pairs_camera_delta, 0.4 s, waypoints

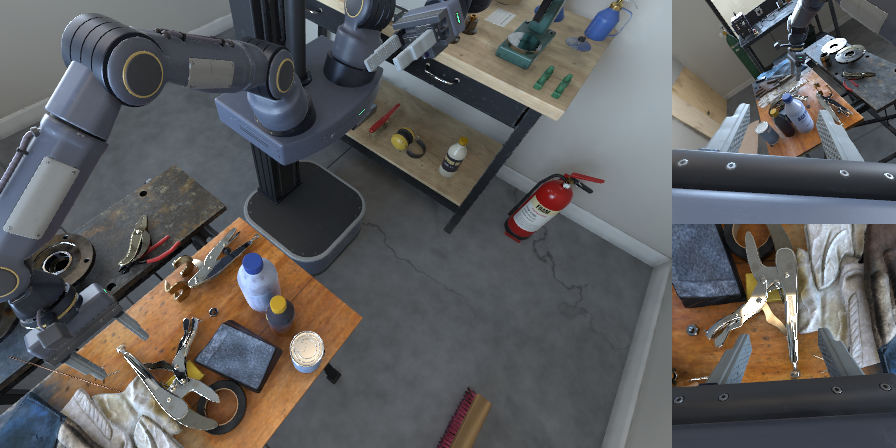R -371 220 560, 30 72 62, -61 65 -46, 70. L 82 -263 529, -73 67 -13, -48 -36 80, 70. Camera 717, 7 -51 -86

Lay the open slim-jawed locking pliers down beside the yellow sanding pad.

R: position x=-15 y=-37 z=-16 rotation rx=+0.1 ry=+0.0 rz=+0.0 | L: position x=+0 y=+0 z=+0
